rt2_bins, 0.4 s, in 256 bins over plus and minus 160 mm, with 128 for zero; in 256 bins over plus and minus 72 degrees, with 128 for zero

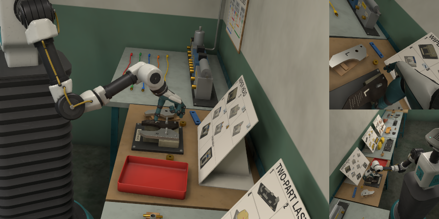R 485 -317 85, 0 0 -100, 100 7 0, 96, tips 15 -11 123, 24 104 125, 6 104 125, -10 40 66, -21 39 59. Base. Camera -193 -1529 764, 43 80 -42, 89 -44 9

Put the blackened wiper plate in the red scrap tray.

0 128 128 109 129 128 129 0 128 131 128 128 126 128 128 126 128 128 128 128 128 128 128 128 128 128
